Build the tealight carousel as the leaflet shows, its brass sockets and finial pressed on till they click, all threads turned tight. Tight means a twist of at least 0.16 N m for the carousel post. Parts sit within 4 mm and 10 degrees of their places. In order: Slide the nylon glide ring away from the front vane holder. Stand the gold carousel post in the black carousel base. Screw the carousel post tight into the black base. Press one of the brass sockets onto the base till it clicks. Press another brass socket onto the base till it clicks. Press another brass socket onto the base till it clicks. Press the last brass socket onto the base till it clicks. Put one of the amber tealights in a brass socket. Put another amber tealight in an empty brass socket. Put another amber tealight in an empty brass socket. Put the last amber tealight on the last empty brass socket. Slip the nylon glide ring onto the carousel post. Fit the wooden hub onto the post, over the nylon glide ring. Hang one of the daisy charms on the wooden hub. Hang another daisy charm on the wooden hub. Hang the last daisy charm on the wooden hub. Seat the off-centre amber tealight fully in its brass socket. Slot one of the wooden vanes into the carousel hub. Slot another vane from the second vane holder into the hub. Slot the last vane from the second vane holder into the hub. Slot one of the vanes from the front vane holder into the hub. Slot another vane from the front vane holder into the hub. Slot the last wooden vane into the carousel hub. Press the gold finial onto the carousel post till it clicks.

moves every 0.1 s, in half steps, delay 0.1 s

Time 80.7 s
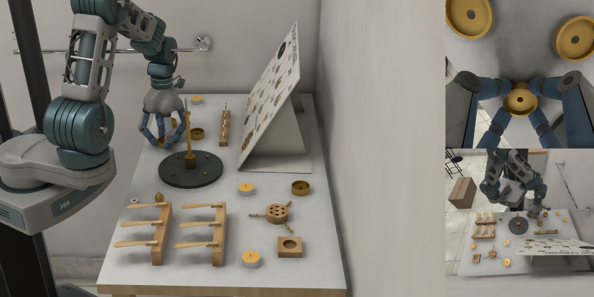C531 R454694591497600495532496405037t500473656i528500657m500529657r472500657e434583544

R504456500
R524444498500506500500
R548444495500514500500
R570448489500520500500
R584454480500522500500
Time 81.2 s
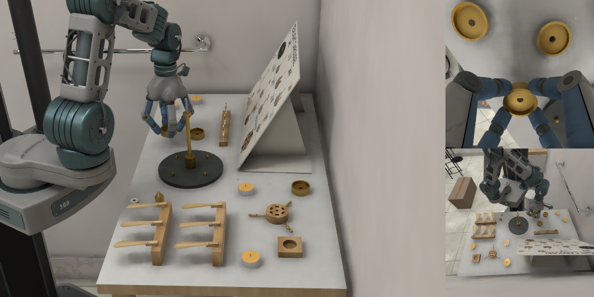C531 R459684591497600495528496404037t500473656i528500657m500529657r472500657e434580540

R589470464498524500500
R587490448498524498500
R575510433500524498500
R560522423500524498500
R539524431500520498500
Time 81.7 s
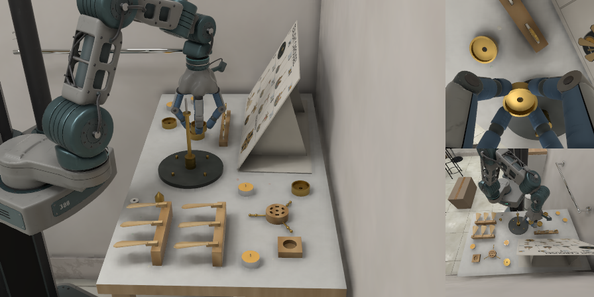C531 R481678580496600496507496400037t500473656i528500657m500529657r472500657e440581535

R519524446500512500500
R501530468500506500500
R490536480
R490526490
R496510496
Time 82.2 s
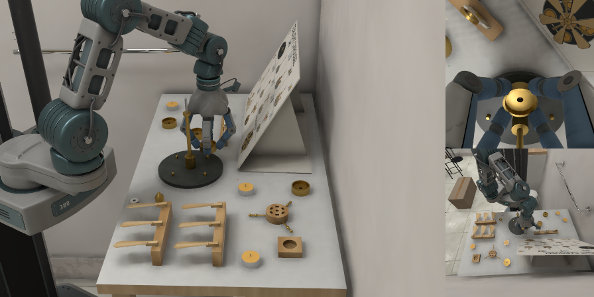C531 R485686568495600496496496400037t500473656i528500657m500529657r472500657e443582530

hold
hold
R500502502
R500506502
R500510500
R498512500
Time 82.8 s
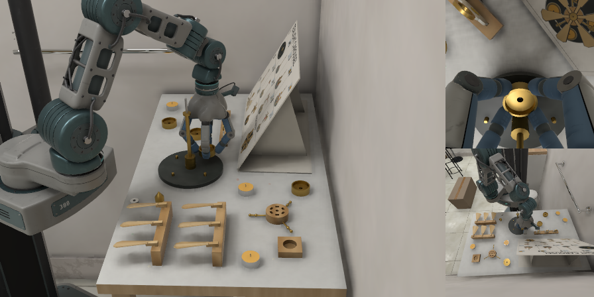C531 R485688568496600496496496400037t500473656i528500657m500529657r472500657e443582530

R498510500
R500510500
R500512500
R498514500
R498518500
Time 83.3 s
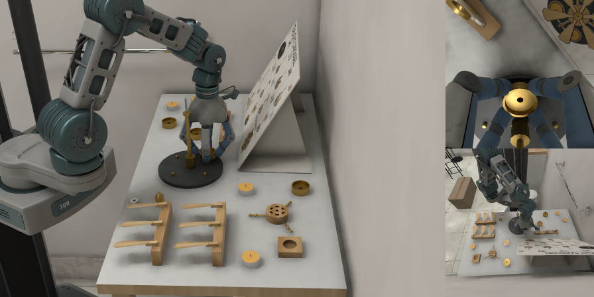C531 R485690567496600496496496400037t500473656i528500657m500529657r472500657e444583531

R498520500t500527486i460501475m499457471r541501474
R498522500
R500500500500500500500t500528485i460500474m500458473
hold
hold
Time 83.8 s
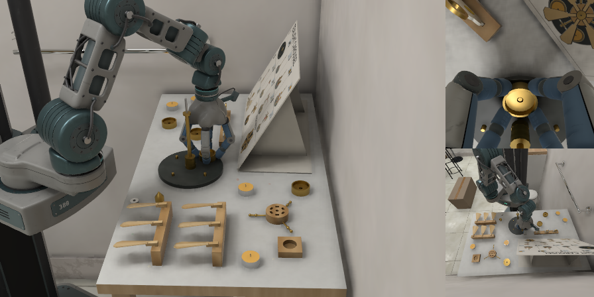C531 R485692567496600496496496400037t500473657i528500657m500529657r472500657e444583532

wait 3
Rt500527486i461500476m500459475r539500476
Rt500513495i480500491m500479491r521500491
Rt500499500i501500500m500501500r499500500
Rt500498500i502500500m500502500r498500500
Rt500496500i504500500m500504500r496500500
Rt500491500i508500500m500508500r492500500
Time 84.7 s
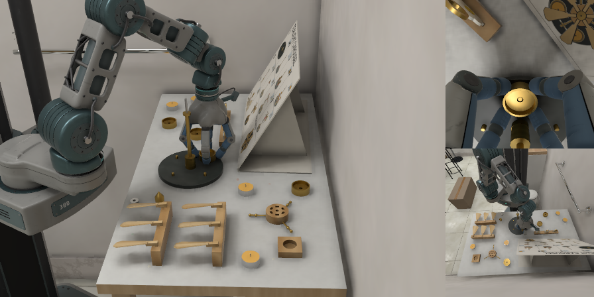C531 R485692567496600496496496400041t500471657i530500657m500531658r470500657e444583532

Rt500489500i510500500m500509499r490500500
Rt500489500i511500500m500506499r494500500
Rt500497500i504500500m500502500
R502486504i500500501
R508468510
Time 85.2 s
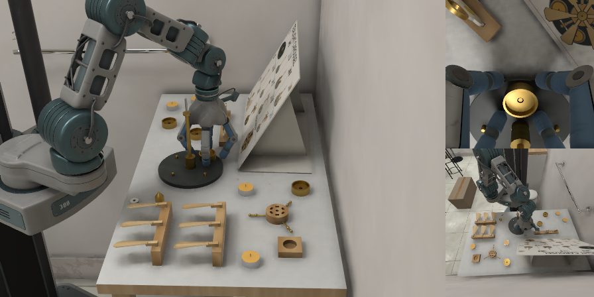C531 R485692568496600496496496400062t500459657i541500657m500540657r461500657e444583532

R502460524500496502500
R485468542500488502500i499500500
R467478563502478502500
R452482581504470502500
R444486589504466502500
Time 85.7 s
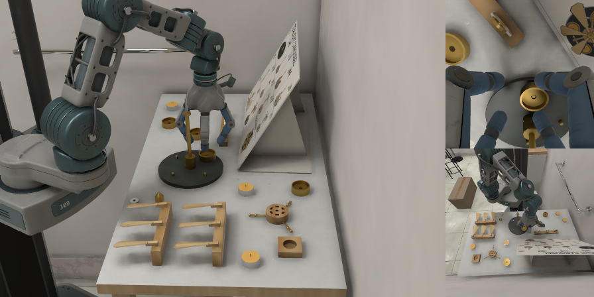C531 R482684576495600496504497400060t500460657i539500658m500539658r461500657e442582534

R442492593506466502500
R442498595506464502500
R442502595506464500500
R440504593506468500500
R440504591506472502500
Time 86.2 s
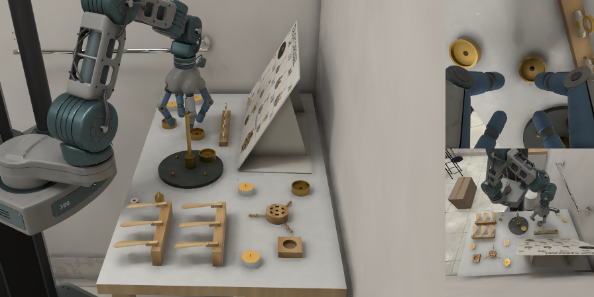C531 R468682600495600499535501407060t500460657i539500658m500539658r461500657e439582546

R444504577504482502500
R455502561502492500500
R471500537
R488500516
hold
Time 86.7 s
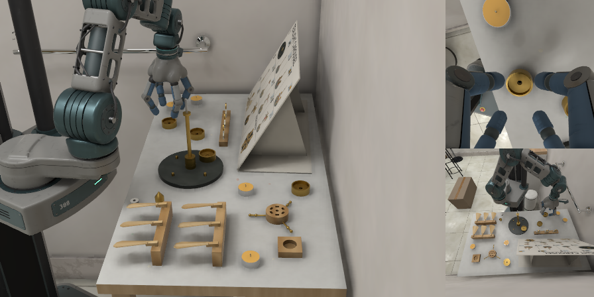C531 R455683619494600501548503413060t500460657i539500658m500539658r461500657e437585558

hold
R500526498
R502552498
R502556500
R500542500502500500500
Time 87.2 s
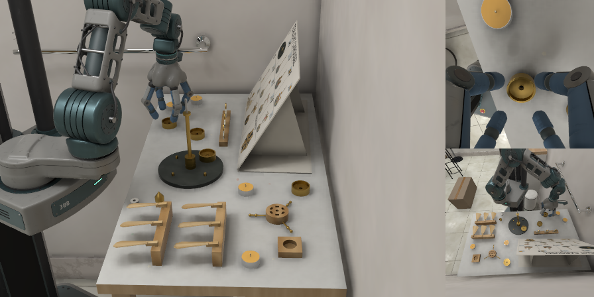C531 R455688619494600501548504412060t500460657i539500658m500539658r461500657e438586560

R500522500
hold
hold
hold
Rt500504501i495500500m500495500r505500500
hold
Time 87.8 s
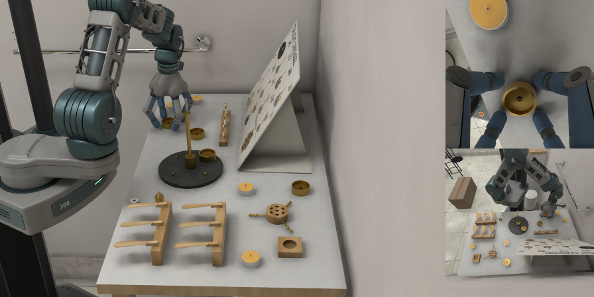C531 R455694619494600502548504413059t500460657i539500658m500539658r461500657e438588562

Rt500504500i495500500m500495500
Rt500506500i495500500m500495500r505500500
Rt500506500i495500500m500495500r504500500
Ri495500500m500495500r504500500
Rt500505500i495500500m500495500r504500500
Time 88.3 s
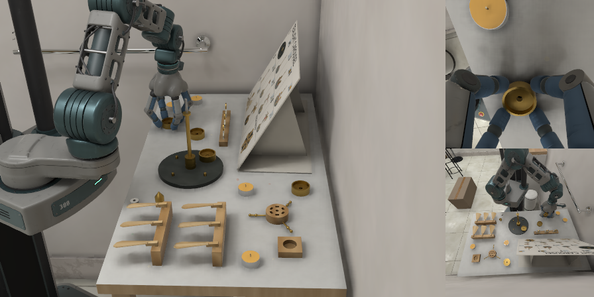C531 R455694619494600502548504413044t500469658i532500658m500532658r468500657e438588562

Rt500501500i495500500m500499500r505500500
Rt500506497i491500496m500491496r508500497
Rt500517492i475500487m500474487r525500488
Rt500527486i461500476m500461476r538500477
Rt500528484i459500473m500458473r541500473
Rt500528485
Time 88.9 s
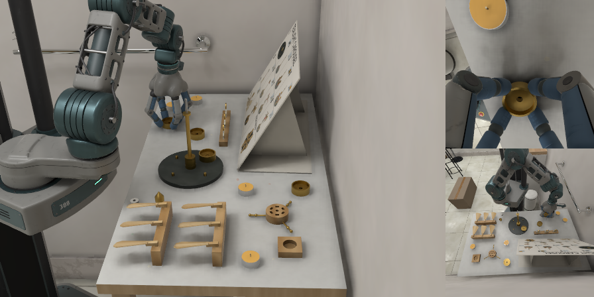C531 R455694619494600502548504413037t500472656i528500657m500529657r471500657e438588562

Rt500527486r540500475
hold
hold
R500496500
R500478498
R504460496500502500500
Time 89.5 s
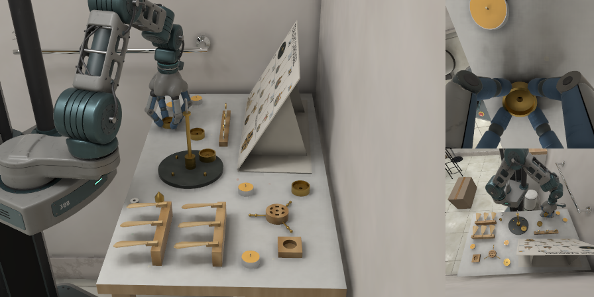C531 R455693619494600502548504413037t500472656i528500657m500529657r471500657e438588562

R524460488500504500500
R548472479500508500500
R573474463500512500500
R587470452500514500500e527502459
R589464442500514500500
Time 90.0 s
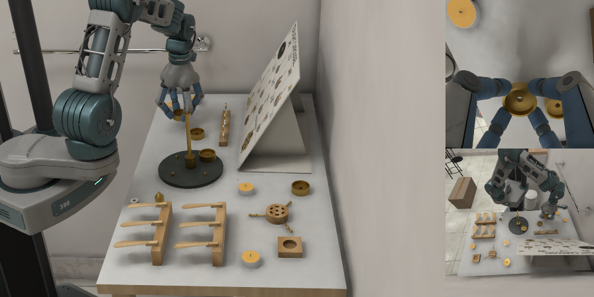C531 R466685613494600502542504409037t500472656i528500657m500529657r471500657e440585556

R585462436500516500500
R579458432500516500500
R573456425498516500500
R568456417498516498500
R560456415498516498500
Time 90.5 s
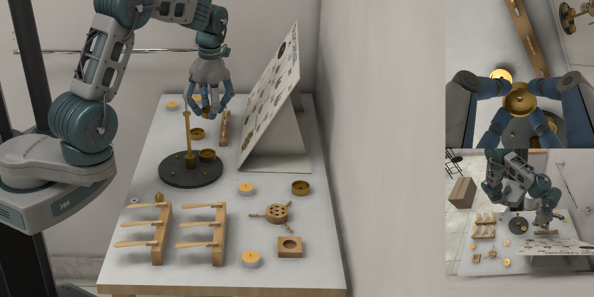C531 R488674595495600503529504404037t500472656i528500657m500529657r471500657e446584544

R548456409498516496500
R538458403496518496500
R526464396496518496500
R514474392498516498500
R496490390498516500500t500526487r540501474
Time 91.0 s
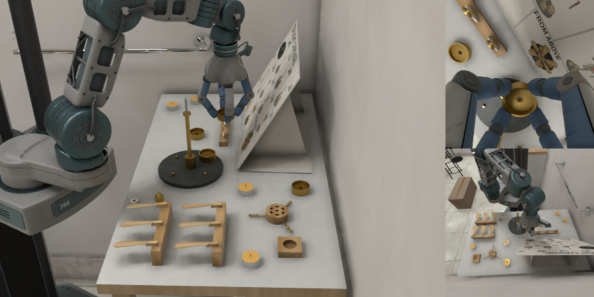C531 R498663570498600502514502401037t500472656i528500657m500529657r471500657e444580529

R480506394500516500500
R466532407502516502500
R455556423504516504500
R451578451502514504500
R454588479502510504500
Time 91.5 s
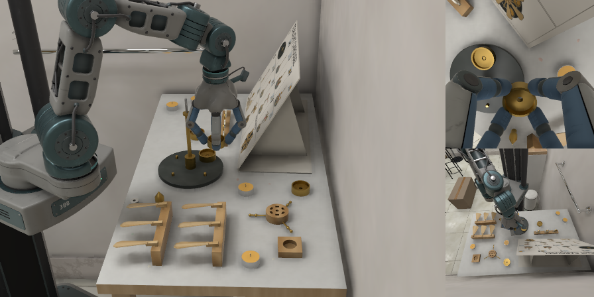C531 R491671546497600504499504400037t500472656i528500657m500529657r471500657e435577514

R464582501500506502500
R476564512
R488534510
R496510506
hold
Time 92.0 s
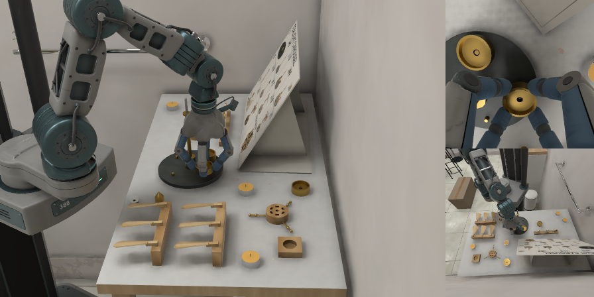C531 R484687546496600504496504400037t500472656i528500657m500529657r471500657e437578515

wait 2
R500500500
R502504500
R502508502502500500500e506508496
R502512502
R500512498
